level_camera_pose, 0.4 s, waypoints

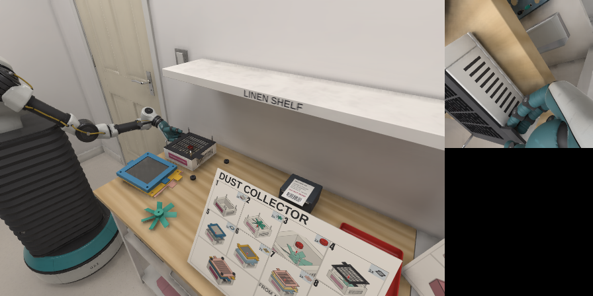R -224 579 1007, 92 -18 -35, 13 98 -17, 15, tips 15 32 125, 24 61 126, 6 62 126, -10 40 66, -22 39 60. Base. Camera 647, -1 55 83, 100 1 0
R444645502592482465513598483015t500500500i500500500m500500500r500500500l500500500 B500500500

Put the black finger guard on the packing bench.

R444645502592482465513598483000t502523492i498488496m500489495r500500497l501500497
